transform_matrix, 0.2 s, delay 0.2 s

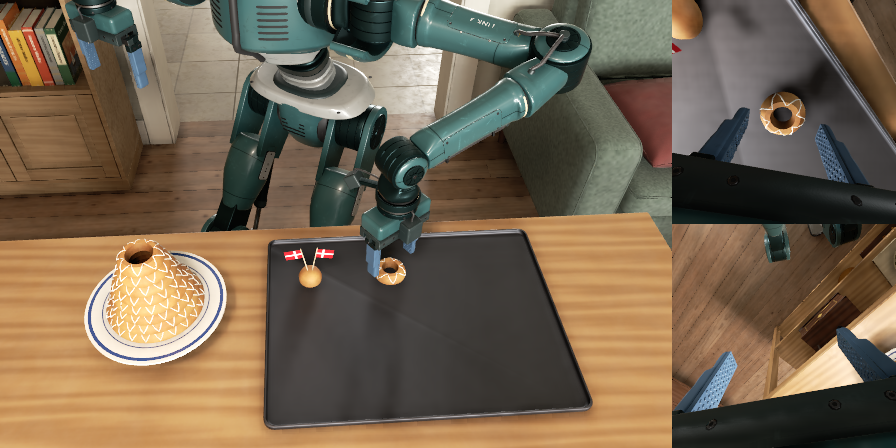R 317 -152 240, 0 0 -100, 0 100 0, 110. L 299 408 45, 0 0 -100, -94 34 0, 73. Base. Camera 904 663 802, -59 -36 -72, -52 86 0
right matrix: -1.000 0.000 0.000 0.317 0.000 1.000 0.000 -0.152 0.000 0.000 -1.000 0.240; gripper: 0.110
left matrix: -0.338 -0.941 0.005 0.299 -0.941 0.338 0.003 0.408 -0.004 -0.004 -1.000 0.045; gripper: 0.073
base: 0.000 0.000 0.000

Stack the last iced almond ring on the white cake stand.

left matrix: -0.338 -0.941 0.006 0.299 -0.941 0.338 0.003 0.407 -0.005 -0.004 -1.000 0.039
